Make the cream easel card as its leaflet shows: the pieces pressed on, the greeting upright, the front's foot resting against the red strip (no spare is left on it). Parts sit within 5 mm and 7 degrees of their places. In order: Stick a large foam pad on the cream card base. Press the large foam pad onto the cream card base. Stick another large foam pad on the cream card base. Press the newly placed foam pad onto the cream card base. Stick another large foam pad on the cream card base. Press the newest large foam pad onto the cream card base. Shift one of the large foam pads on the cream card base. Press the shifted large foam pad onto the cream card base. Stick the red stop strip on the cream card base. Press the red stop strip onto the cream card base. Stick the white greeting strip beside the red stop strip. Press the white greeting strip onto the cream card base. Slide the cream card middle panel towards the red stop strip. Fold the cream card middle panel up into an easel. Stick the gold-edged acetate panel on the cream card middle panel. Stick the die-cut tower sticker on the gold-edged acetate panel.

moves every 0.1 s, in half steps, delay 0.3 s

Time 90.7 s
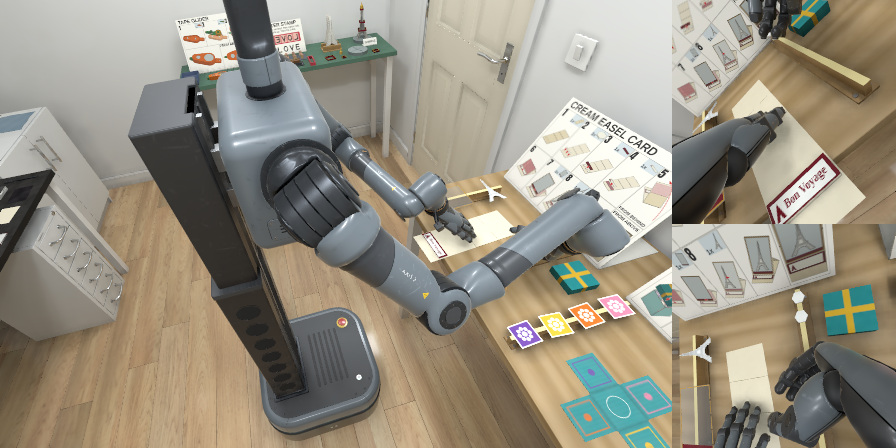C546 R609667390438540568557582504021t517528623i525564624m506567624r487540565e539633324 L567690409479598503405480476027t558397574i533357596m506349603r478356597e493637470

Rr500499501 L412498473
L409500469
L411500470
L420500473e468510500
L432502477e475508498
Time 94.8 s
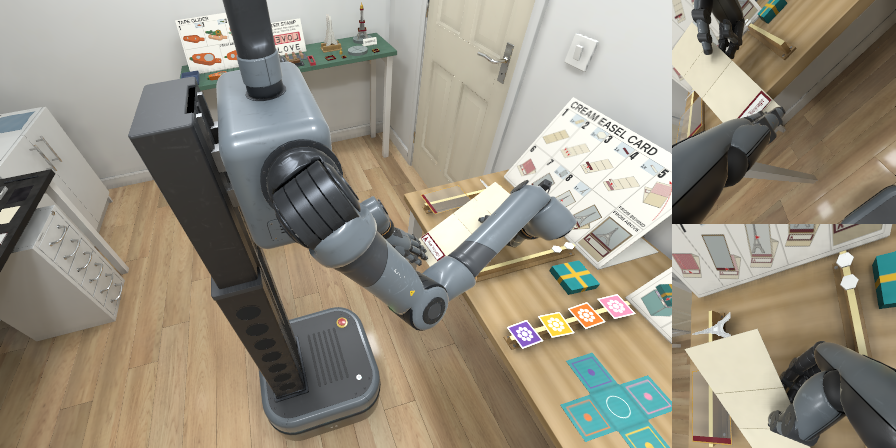C546 R596674407437542565560580506017t517530623i525564625m506563625r487540567e532639330 L530696395478597503405479476028t558397574i533357596m506347601r478356597e476644469

Rt500503500i500495500m500494499
Rt500504500i500495500m500494499
Rt500504500i500495500m500496500
Rt500504500i500495500
Rt500501500i500498500m500499500
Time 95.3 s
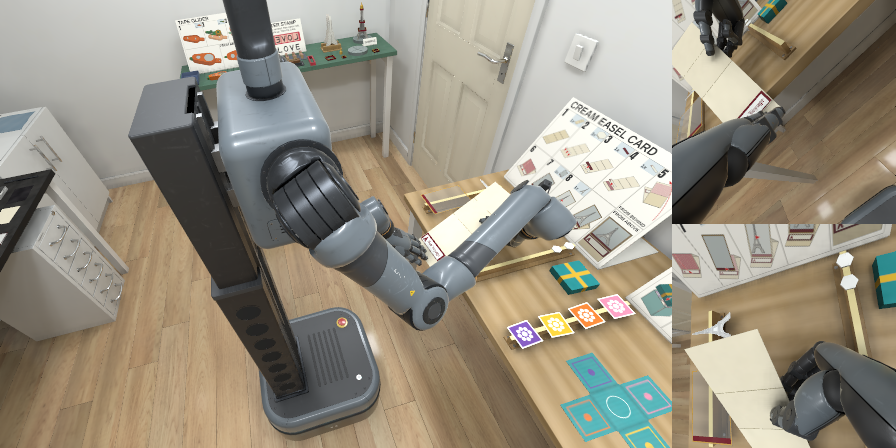C546 R596674407437542565560580506004t517535623i524557625m506554625r487540567e532639330 L530696395478597503405479476028t558397574i533357596m506347601r478356597e476644469

Rt500506498i500497499m500496498r500500499
Rt501513495i500494497m500493496r500500497
Rt502518493i499492496m500491495
Rr500500497
Rt502517494i499492497m500490495r500500497 L498498499
Rr500500497 L494482500
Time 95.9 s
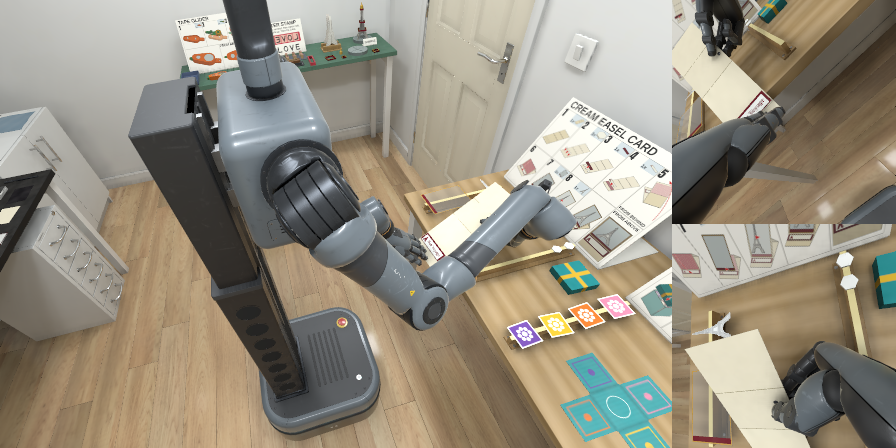C546 R596674407437542565560580506000t517539623i524552624m506551624r487540565e532639330 L530696395478597503405479476028t558397574i533357596m506347601r478356597e476644469

Rr500500497 L490462505500498500500
R502498501501500498500i499491496r500500497 L500452532496492501500e491488527
R506498502502500494500 L516454565492486504500e484478547
R512498502504502489500r500501497 L530462588490482505500e476472557
R516498503505502485500 L537470597487480506500e471470556
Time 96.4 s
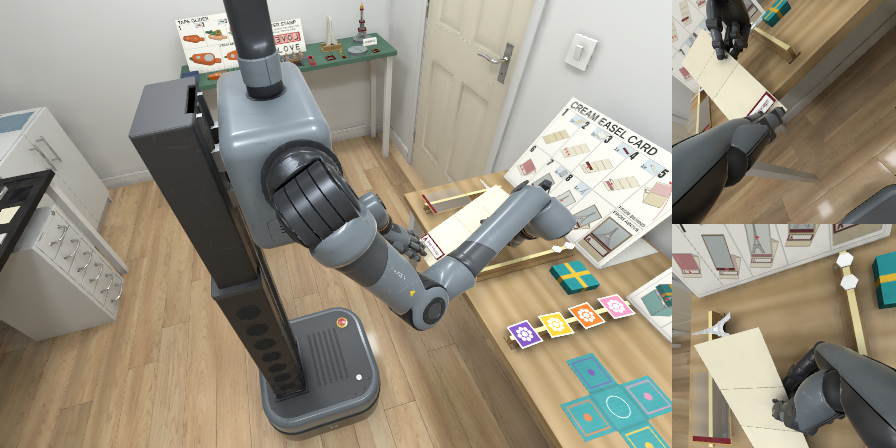C546 R596674407437542565560580506000t517539623i524552624m506550624r487540561e532639330 L528690396478597502406479475028t558397574i533357596m506347601r478356597e475644469

R520496503506502481500 L541472598488478504500e471466554
R524496504508504475500t503517493r500501499 L541472598490478505500
R526500504510504472500 L538472599490478505500
R528506505513504468500 L540472600490480505500
R528510505513504467500r500501499 L540472600490480505500
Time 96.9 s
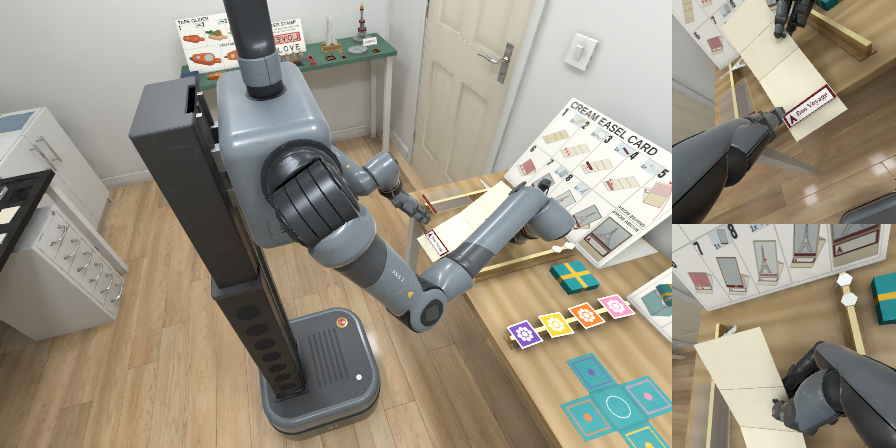C546 R601674408444547568570571508000t517539623i524552624m506550624r487541558e531640329 L537681420474596488413471461028t558397574i533357596m506347601r478356597e469636484

R526512504512504464500 L540472600488478504500
R523512506512504464500 L538472599488478504500
R521512507512504464500 L539472597491480503500e497470527
R520516504510502463500 L537474591491480503500
R520516504510500463500 L532478580492482504500
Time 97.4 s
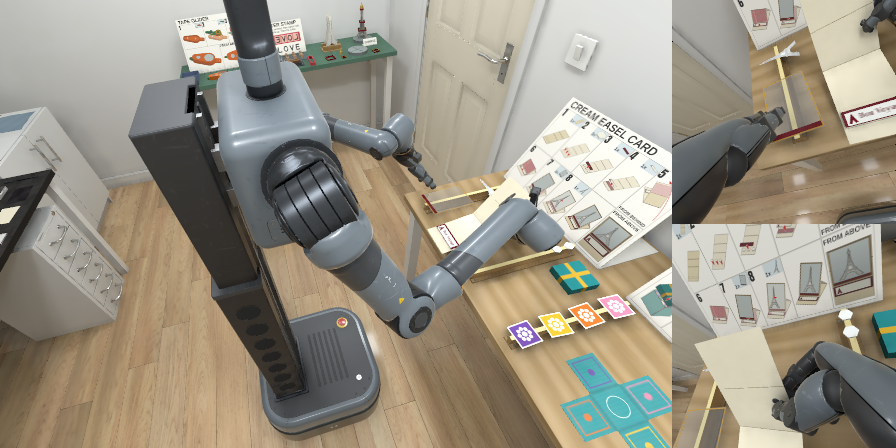C546 R609676410462554575588545512000t517539623i524552624m506550624r486542556e526643328 L548674446473592472424462448028t558397574i533357596m506347601r478356597e463628493

R513516504510500463500 L524484561494486504500
R508512503510502463500 L516488541495492503500
R500512500508502463500e477508486 L508492522498496499500
R494508498510500463500e479504480
R489506496509500467500e480504478
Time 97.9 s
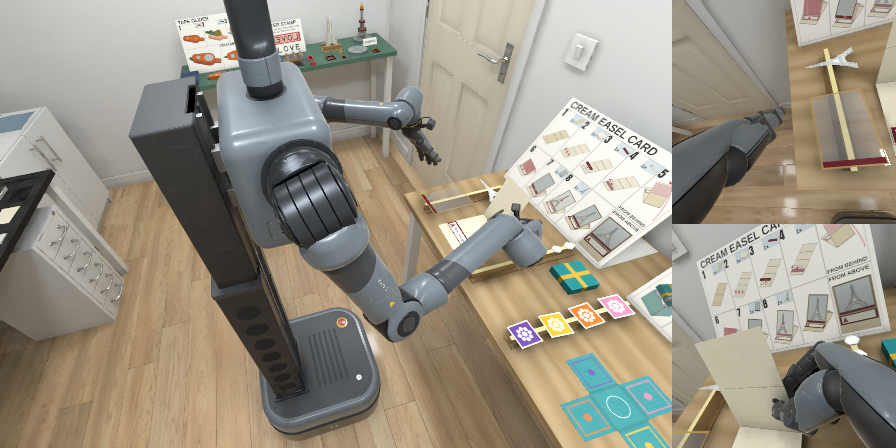C546 R614680412481556581598512515000t517539623i524552624m506550624r486543556e520645327 L556668467475588460434454440028t558397574i533357596m506347601r478356597e464622498

R489504496508500471500
R490502499506500477500
R492502497505500485500
hold
R498502499501500498500
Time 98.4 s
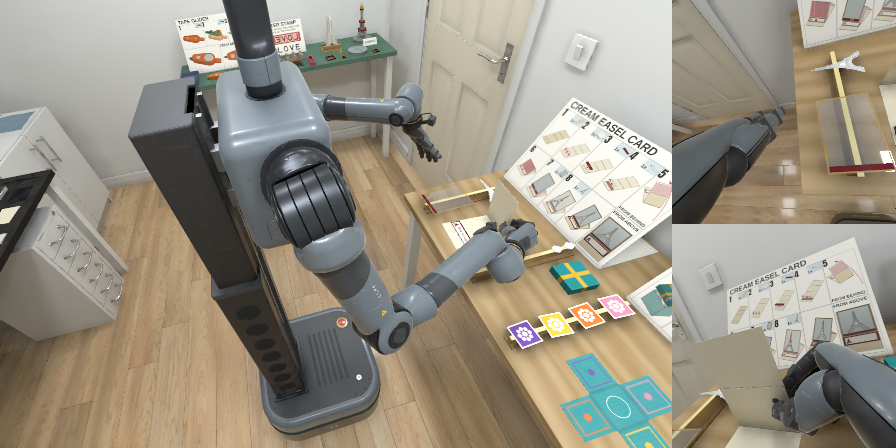C546 R613681411498552585597481514000t517539623i524552624m506550624r486543556e515647322 L556668468476588460434455440028t558397574i533357596m506347601r478356597e464622498

hold
hold
hold
hold
hold
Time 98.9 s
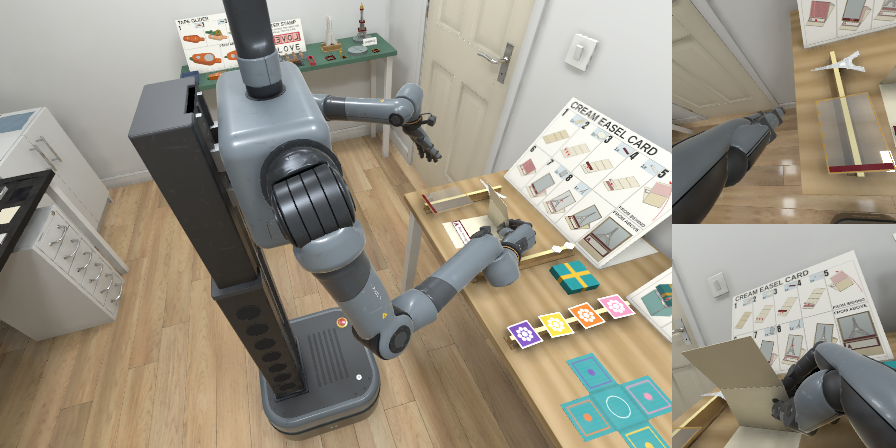C546 R612681411501551586596475514000t517540623i524552624m506550624r486543556e515646320 L556668468476588460434455440028t558397574i533357596m506347601r478356597e464622498

hold
hold
hold
hold
Lt504502501i500502502
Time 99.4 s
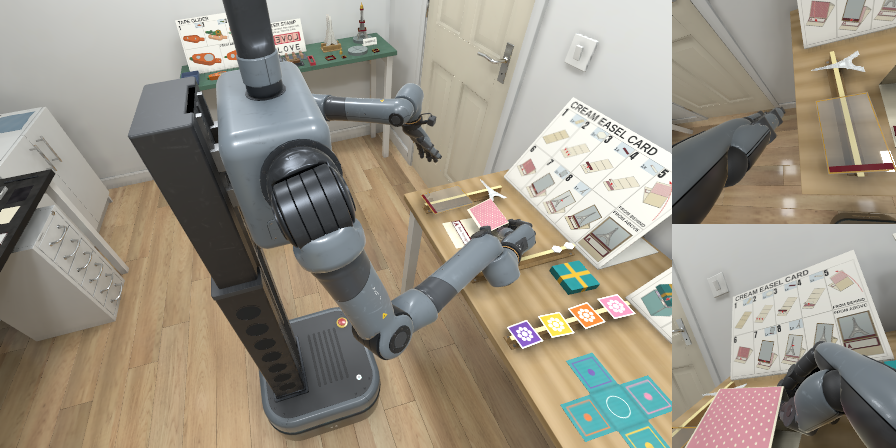C546 R612682411501551586596475514000t517540623i524552624m506550624r486543556e515646320 L556668468476588460434455440028t558397574i533357596m506347601r478356597e464622498

Lt518519512i499509510m500507507r501510509
Lt521548530i497523520m500518515r505553523
Lt499577544i496532523m500534520r508593502
Lt457592540i497524516m500535516r507590464
Lt444573523m500525509r504554452
Lt456544505i499507503m500515503
Lt476521497m500507501
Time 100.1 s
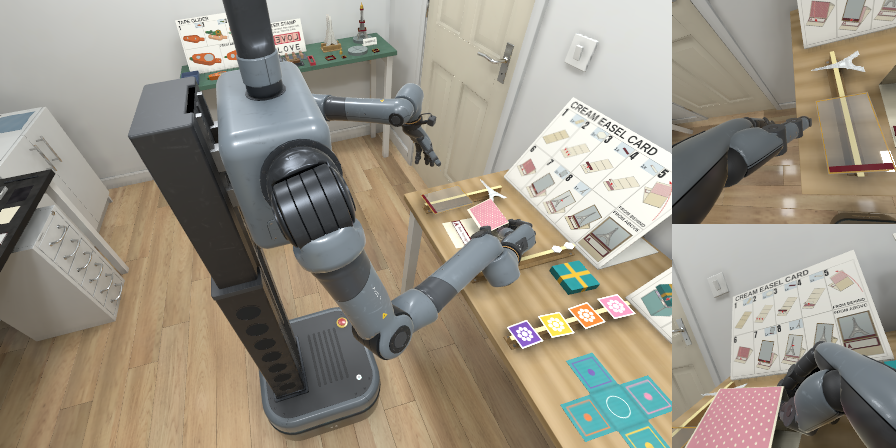C546 R612682411501551586596475514000t517540623i524552624m506550624r486543556e515646320 L556668468476588460434455440049t579437600i531377615m506365616r483406619e464622498

Lt488509497r500500494
R500502500499500504500t501509497i500495498m500495497 L502502501499498502500t493495500i499511502m500506500
R499504497494500513500t500501500i500499500m500499500 L505502504497494501500t497486501i498516502m500511500
R499506496489500520500t500499500i500501500m500501500 L511502506493488502500t499484501i498516501m500512500
R497508495489500521500t500499500i500502500m500501500 L514502509490482505500t500487500i499513500m500512500
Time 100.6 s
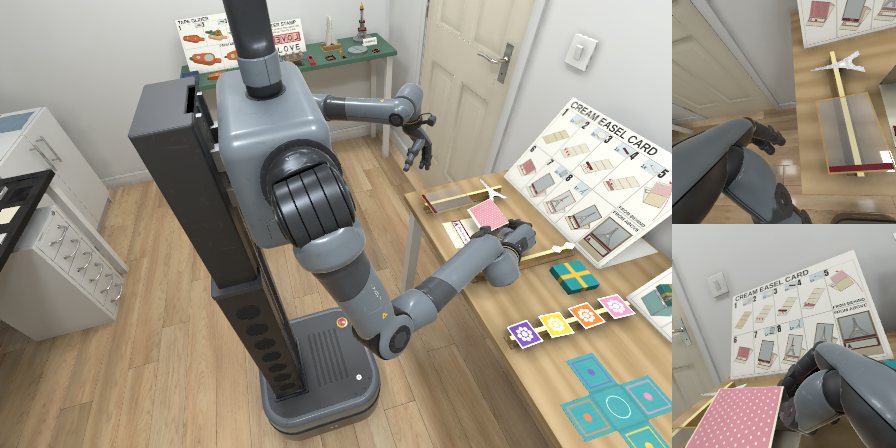C546 R612682411501551586596475514000t517540623i524552624m506550624r486543556e515646320 L556668468476588460434455440096t520511623i529393623m506393625r487460570e464622498

R499506496489500521500t500498500i500503500m500501499 L519502513487478506500t500488500i499512500m500512500
R501502496489500521500t500498499i500504500m500501499 L522502516485474506500t500486500i499513500m500512500
R503502497490500516500t500492499i501509500m500511499r500499503 L524502517483470507500t500484500i499512500m500512500
R501504498t499485499i501513500m500518499r500499505 L522502516483470507500t500488500i499512500m500512500
R500506500t499480500i501515500m500522499r500500506 L522504516485470508500t500491500i499512500m500512500
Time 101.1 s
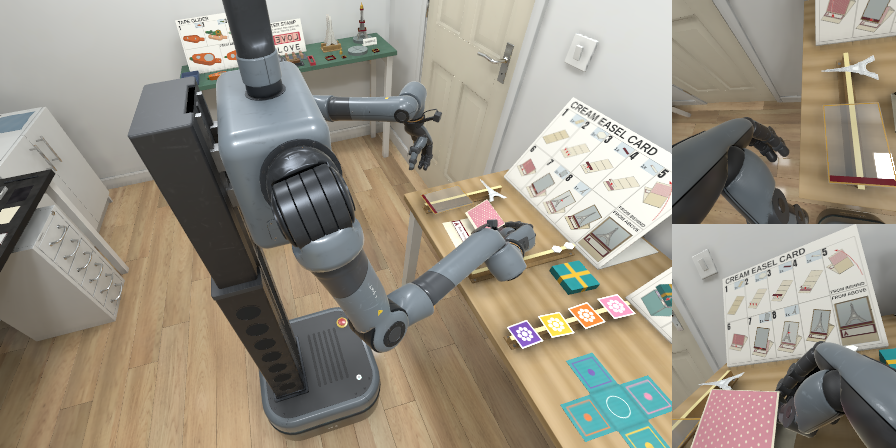C546 R611683410492557582598492516001t517536624i524554624m506554625r486543556e514647324 L559668470479584451444448436064t517493624i527415625m506409625r487460567e466623497

R500508500t500482501i502517501m500517501r500499506 L522504516485470508500t500492500i499510500m500512500
R502508501t500489501m500509501r500499505 L522502516483470507500t500493500i500505500m500512500
R502508501t500496501r500499504 L522502516483470507500t500497500i500503500m500505500
R500508500499500502500t500501500 L522504516485470508500t500497500m500505500
R500508500 L522504516485470508500t500495499i500504499m500502499r500500499
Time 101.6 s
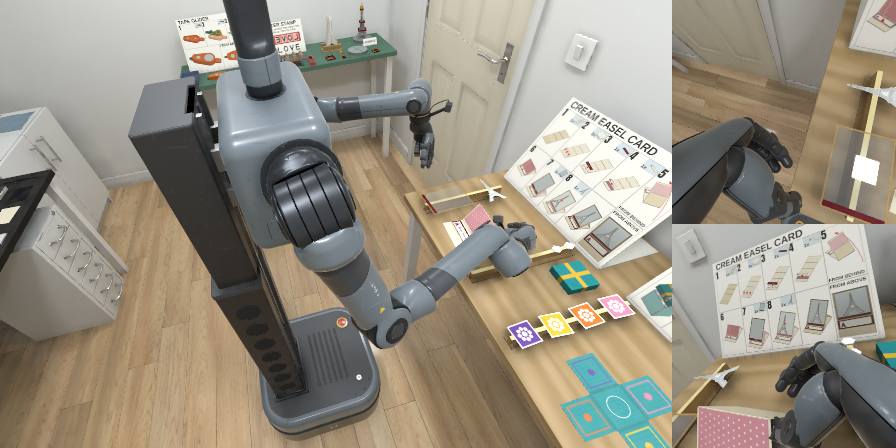C546 R612684409488560579599500516039t517517623i526571624m506575624r487542562e515647325 L566669474489574434467435432029t517475624i525433625m506428625r487460567e471626494

R500508500 L523506514485470508500t500499500i500501500m500502500r500501500
R500508500 L524510510484470505500r500501500
R500506500 L527518503484470505500r500500501
R500504500 L532532494485470508500i500499500
L534542486485472508500r500499500
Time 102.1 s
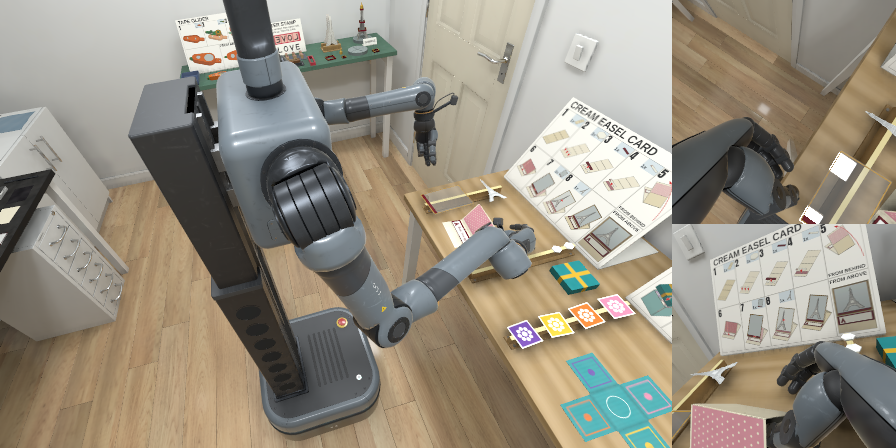C546 R612687409487560579599500516047t517514624i526578625m506578625r487541566e516647325 L573669478505563422490423437016t517469623i525438624m506436624r487460566e476628491

L534548480485474506500
L528546480490478505500
L520536484492484504500
L514520490496490501500
L506510496
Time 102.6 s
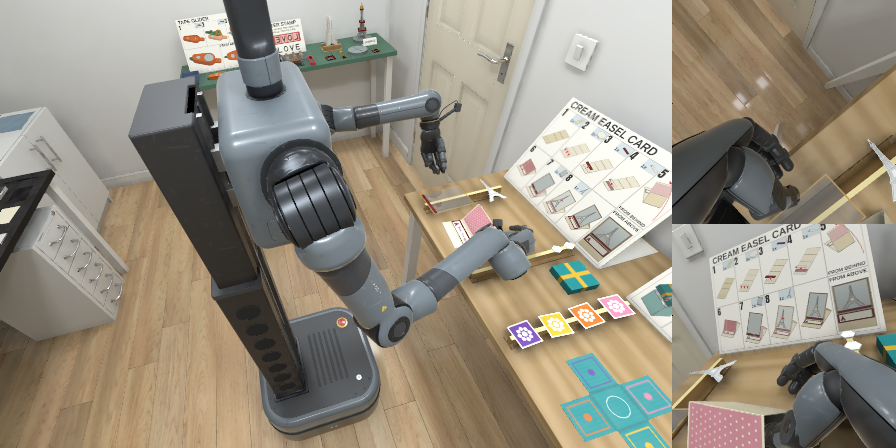C546 R612688410487560579599500516047t517515624i526578625m506578625r487541566e516647326 L582678475523551417511414450018t517471624i525436625m506436625r487460567e483632485

L501502498500498500500
hold
hold
R494498498
R487498496500502500500
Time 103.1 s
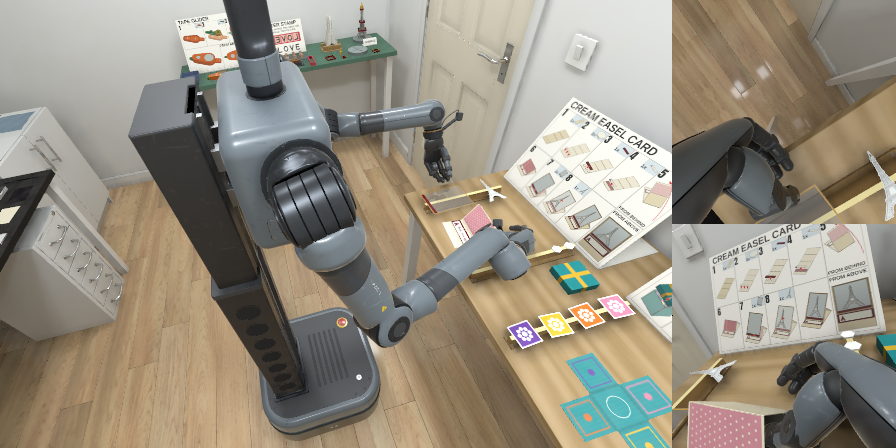C546 R612688409487560579599500516047t517515624i526578625m506578625r487541566e516647326 L585683473529548417516412454018t517471624i525436625m506436625r487459567e485633482

R483500494
R480498496500504500500
R482498496
R486500497500502500500e487502489
R492500499e496500488
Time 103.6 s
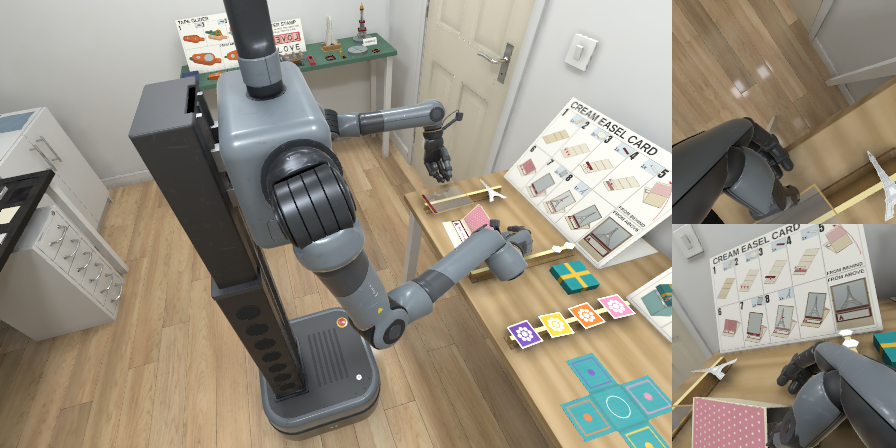C546 R610688409488560579599501515047t517515624i526578625m506578625r487541566e513648325 L585683473529548417516412454018t517471624i525436625m506436625r487459567e485633482

R499500497
R506496494
R513492487
R513484475503500499500
R508476463506500500500 L500500500
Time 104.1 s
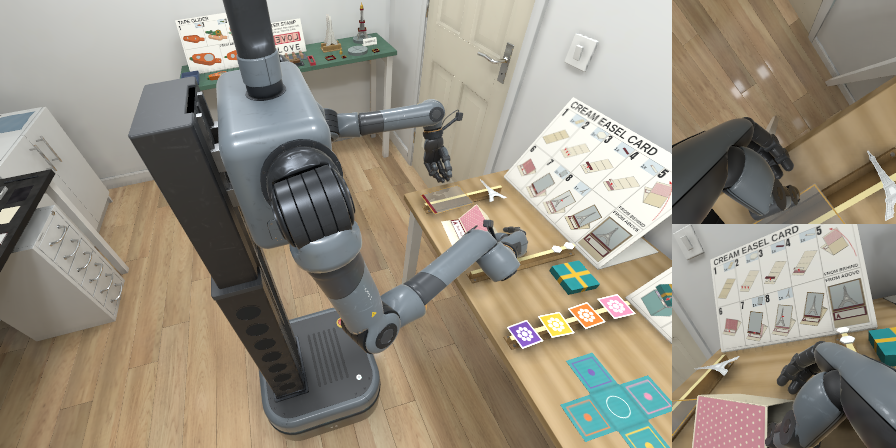C546 R607687408489560579599501513047t517515624i526578625m506578625r487541566e510648323 L585683473529548417516412454018t517471624i525436625m506436625r487459567e485633482

R496472454516500503500
R488470454522500503500
R487476464520500503500
R491482476516500501500
R496490488
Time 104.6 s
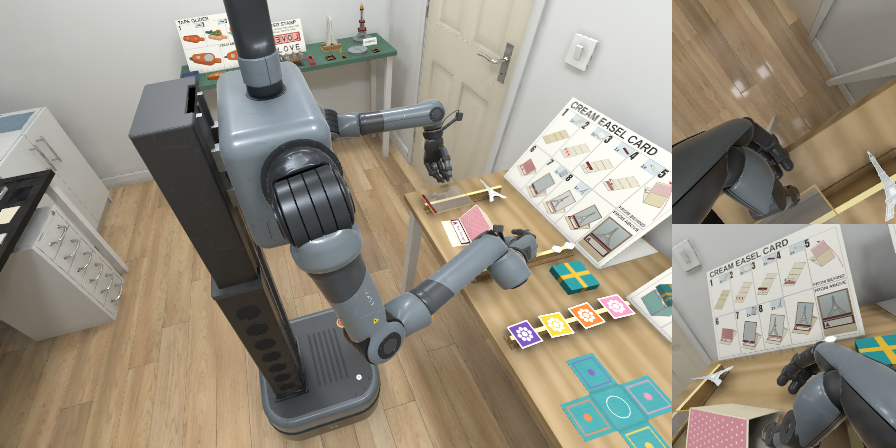C546 R609682401489556582599500513047t517515624i526578625m506578625r487541566e510647317 L585683473529548417516412454018t517471624i525436625m506436625r487459567e485633482

hold
hold
hold
Rt502512500i501509500m500495500r500499503
Rr500501504
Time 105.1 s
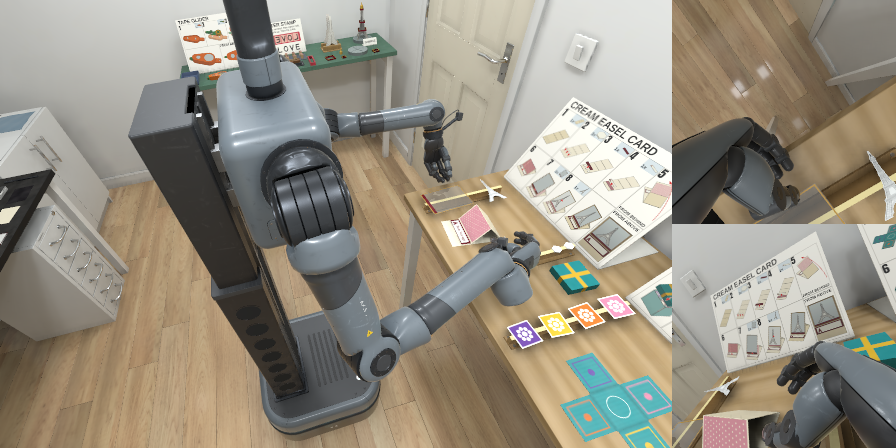C546 R607678395489546588599500513047t517515624i526578625m506578625r487541566e508646310 L585683473529548417516412454018t517471624i525436625m506436625r487459567e485633482

Rt502511500i501509500m500495501r500501504
Ri501509499m500495500r500501505
Ri501509499m500494500r500501504
Rt500501500i501509499m500494499r500501505
Ri501509498r500502505
Ri501509498r500502505
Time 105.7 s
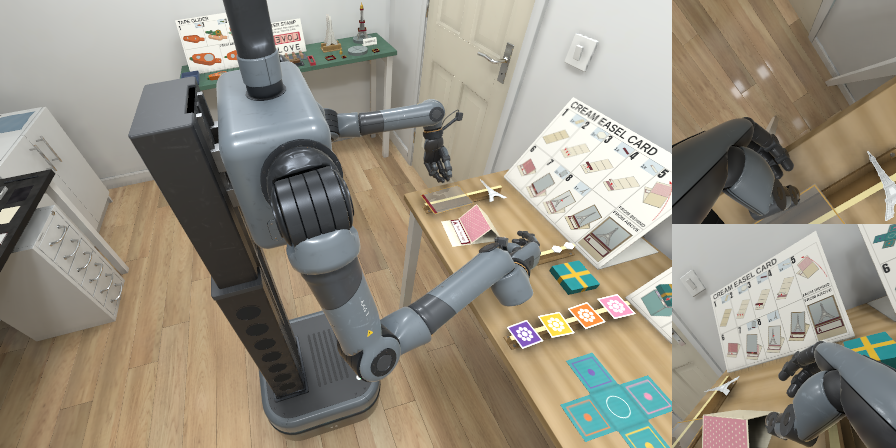C546 R607678395489546588599500513038t519527624i527589625m506573625r487541571e508646310 L585683473529548417516412454018t517471624i525436625m506436625r487459567e485633482

Ri501509498r500502505
Ri501508497r500502505
Ri501508497r500502505
Ri501508497r500503505
Ri501508497r500503505 L501500498
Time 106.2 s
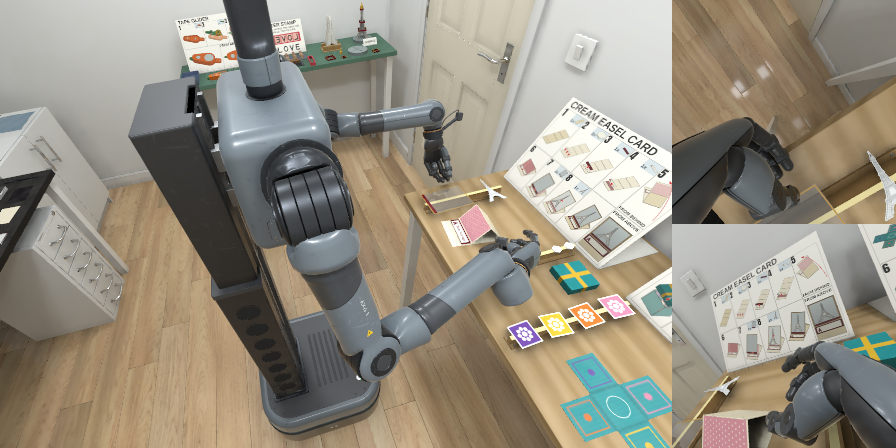C546 R607678395489546588599500513041t519527624i529603623m506567624r487544579e508646310 L585683473529548417516412454018t517471624i525436625m506436625r487459567e485633482

Ri501508496r500503504 L501506485500496500500
Ri501508496r500503504 L504510470500494500500
Ri501508496r500503504 L509512454500494500500
Ri501508495r500504504 L513508449
Ri501508495r500504504 L511506455
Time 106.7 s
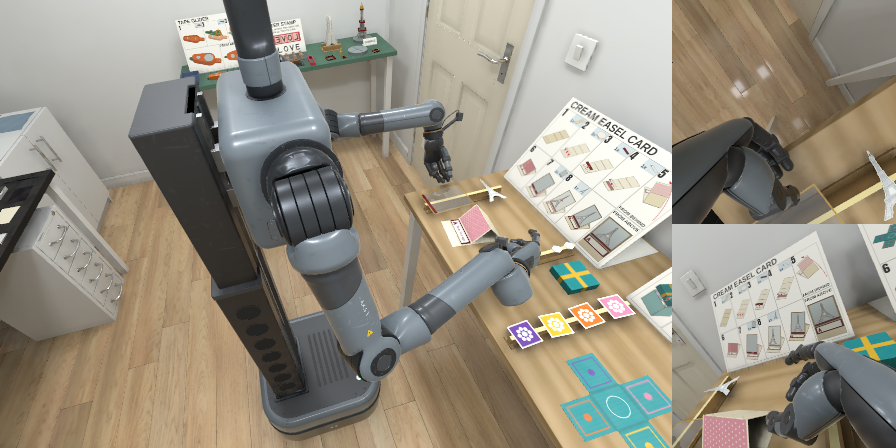C546 R607678395489546588599500513047t519527624i530614619m506567624r487547586e508646310 L585683473530548418516412454018t517471624i525436625m506436625r487459567e485634482

Ri501507495r500504504 L508502469e506500496
Ri501506495r500504504 L505500485
Ri501505496r500504504
Rr500505504
Ri500501500r500505504
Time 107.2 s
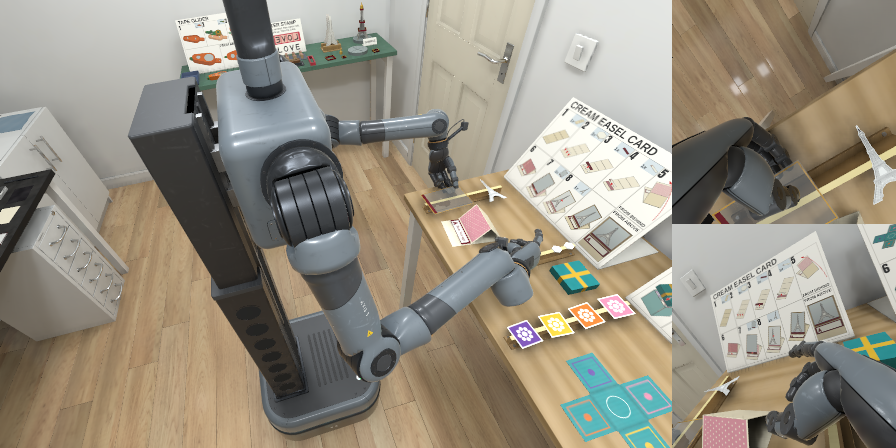C546 R607678395489546588599500513053t519527624i531627611m506567624r486552592e508646310 L588686461532549419518413455018t517471624i525436625m506436625r487459567e486636478

Ri500501500r500505504 Lt500497500i500503500m500503500
Ri500501499r500505503 Lt500495500i500505500m500505500
Ri500502498r500505503 Lt500495500m500505500
Rr500506503 Lt500495500i500505500m500505500
Ri500501499r500506503 Lt500495500i500505500m500505500
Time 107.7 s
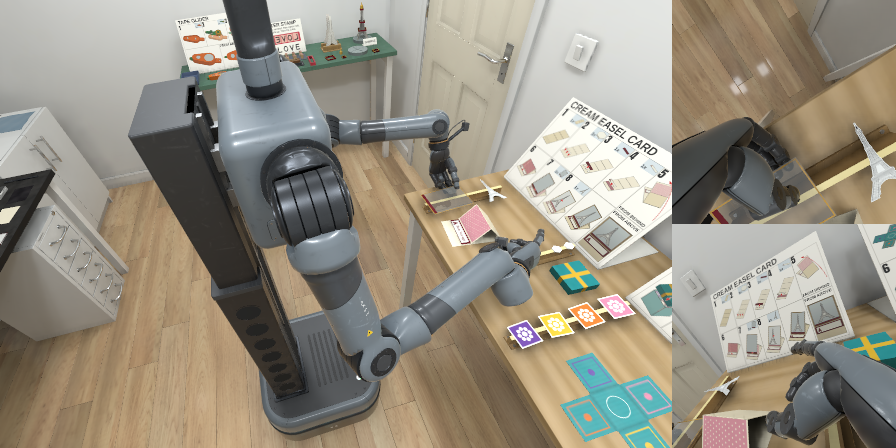C546 R607678395489546588599500513056t519527624i532633607m506567624r486560599e508646310 L588686460532548419518413455017t517470624i525436625m506437625r487459567e486636478

Rr500506503 Lt500495500i500505500m500505500
Rr500505503 Lt500495500i499505500m500505500
Rr500504502 Lt500495500i500505500m500504500
Rr500503502 Lt500496498i500502499m500502498r500500499
Rr500503502 Lt500495498m500502498r500500497
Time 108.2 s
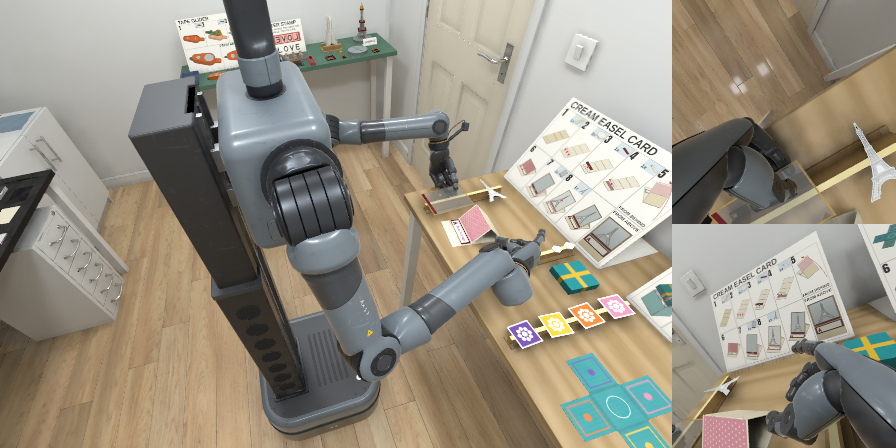C546 R607678395489546588599500513056t519528624i532634605m506567624r485568603e508646310 L588686460532548419518412455002t517463624i524444625m506445625r487459567e486636478

Rr500502502
Rr500502502 L500498500r500500497
L500496500i500502499r500500497
Rr500502502 L500494500496498499500r500500497
L500492500492498497500
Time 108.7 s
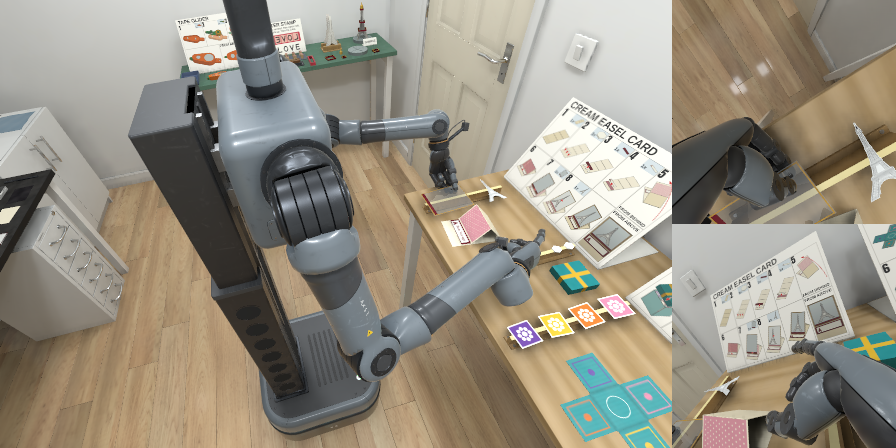C546 R607678395489546588599500513056t519528624i532634605m506567624r485573607e508646310 L588686460532548419518412455000t517461623i524446624m506446624r487459564e486636478

Rr500502502 L497490501489500496500r500499498
Rr500502502 L499488502485502493500
L499486502487502489500
Rr500502502 L497482501488500485500
L497478501486500480500
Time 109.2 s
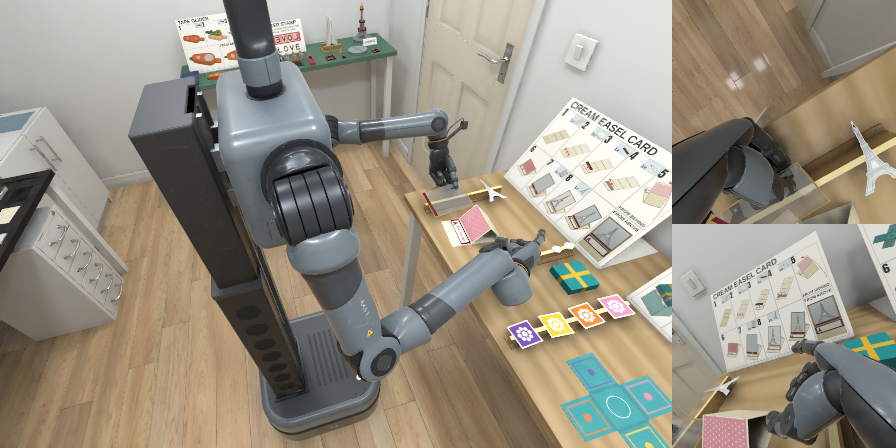C546 R607678395489546588599500513057t519528624i532634605m506567624r485576610e508646310 L588684460534544417516410460000t517460623i524446624m506446624r487459561e485636478

Rr500502502 L500472500483502475500
Rr500502502 L501470496487504470500
L504470493492506468500
Rr500502501 L508472490497508465500
Rr500502501 L510474489501510465500
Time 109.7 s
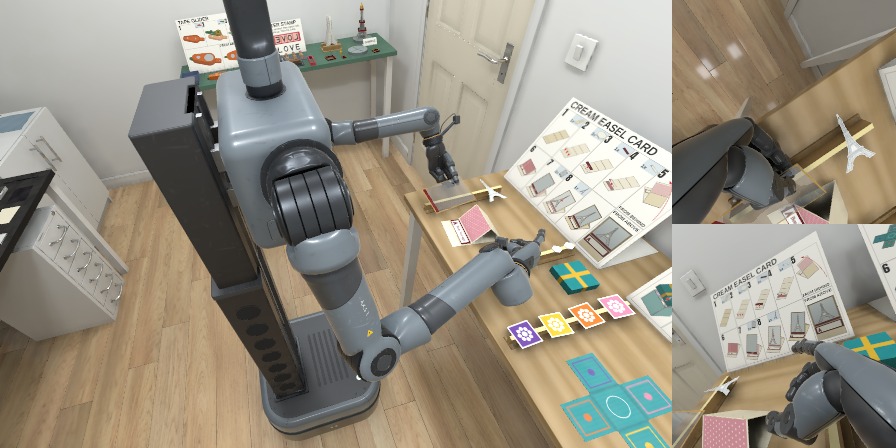C546 R607678395489546588599500513057t519527624i532634605m506567624r484579613e508646310 L588678460538526411501404472000t517460623i524446624m506446624r487458560e480638478

Rr500502501 L513476487503510465500
Rr500502501 L513476487503510465500
Rr500502501 L513476485504510463500
Rr500502501 L511476485506510464500t501496499
Rr500502501 L511476485505510466500
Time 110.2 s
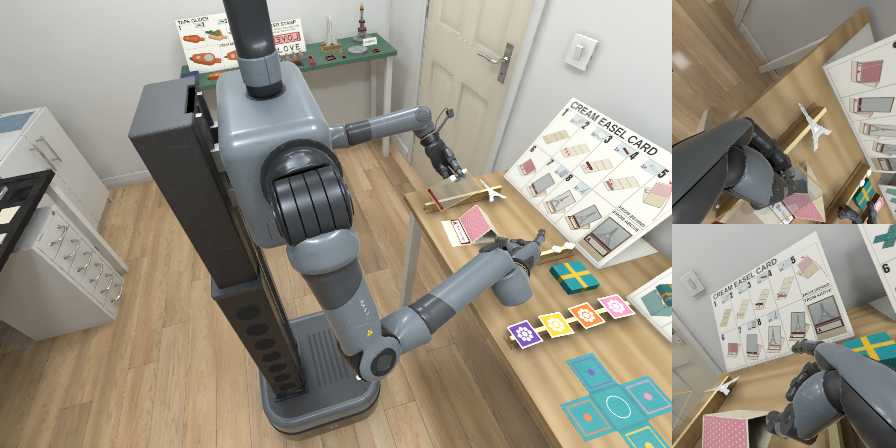C546 R607678395489546588599500513057t519527624i532634605m506567624r484582615e508646310 L591670457537513408469408475000t517460623i524446624m506446624r487458560e475641475

Rr500502501 L513476485503508465500
Rr500502501 L514478484503508465500
Rr500502501 L514480477503510465500
Rr500502501 L517488451503508473500
Rr500502501 L518500428501504484500
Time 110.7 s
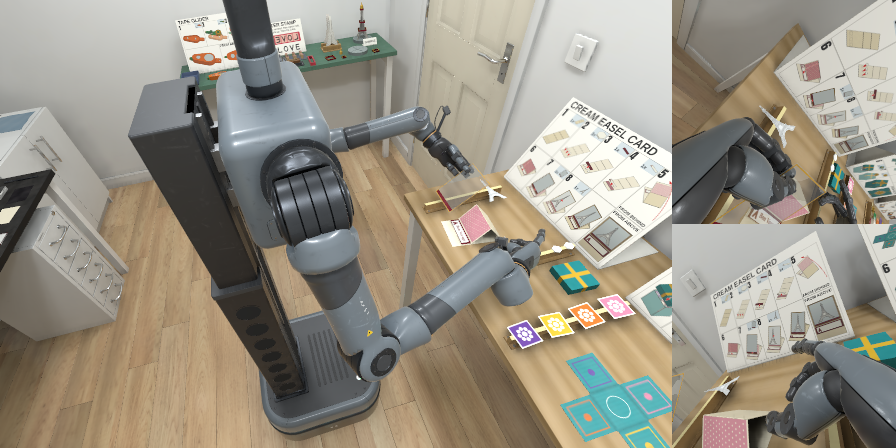C546 R607678395489546588599500513057t519527624i532634605m506567624r484584616e508646310 L594664454531506405442423475000t517460623i524446624m506446624r487458560e474643472

Rr500502501 L518510415
Rr500502501 L517514419
Rr500502501 L512510439
Rr500502501 L509508461
Rr500502501 L504504480
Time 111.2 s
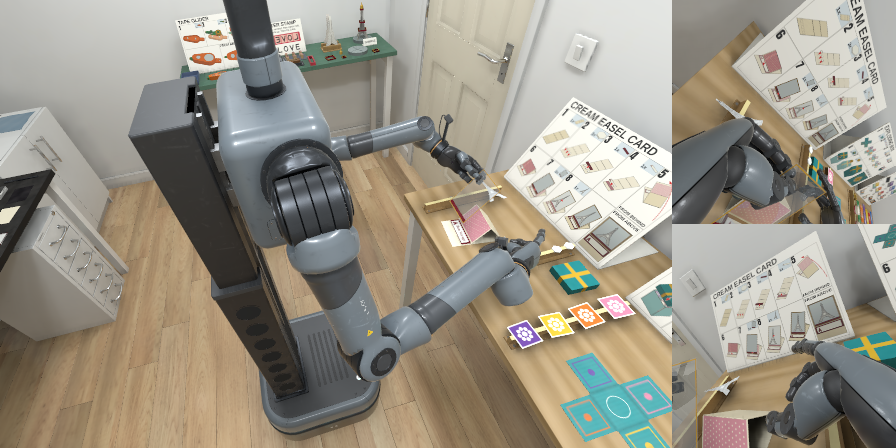C546 R607678395489546588599500513057t519527624i532634605m506567624r484588618e508646310 L598661439526502403424439478000t517460623i524446624m506446624r487458560e476645465

Rr500503501 L501502492
hold
Rr500503501
Rr500503501 L501502503
L505508504497504501500
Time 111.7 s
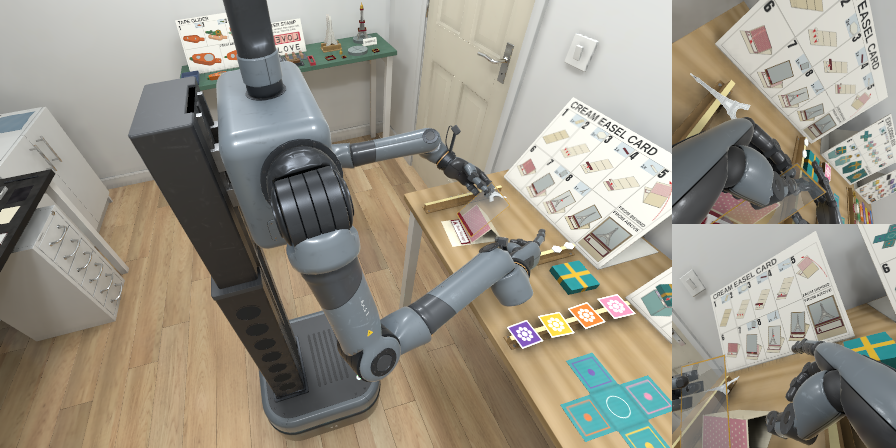C546 R607678395489546588599500513057t519527624i532634605m506567624r483592620e508646310 L600663429526502404424439478000t517460623i524446624m506446624r487458560e478646461

Rr500503500 L511514504497506503500
Rr500503500 L516520503497508503500
Rr500503500 L516522503495508503500
Rr500502500 L511516504495508503500
L508510503
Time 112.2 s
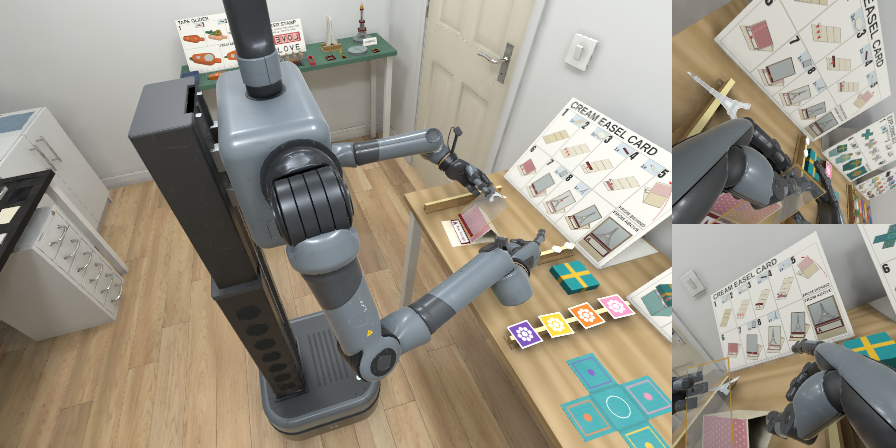C546 R607678395489546588599500513057t519527624i532634605m506567624r483596621e508646310 L602665429523501403424438481000t517460623i524446624m506446624r487458560e480646461

L504504501499502502500
hold
hold
Rt500501500
L500502500
